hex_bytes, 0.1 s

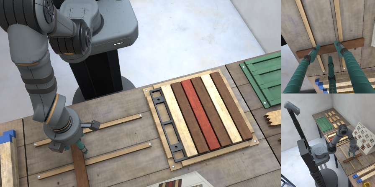R -224 856 263, 1 100 0, 73 0 -69, 60. Camera 918, -1 88 47, 100 1 0

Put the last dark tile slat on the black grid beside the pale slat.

7FF7FF808800800800870
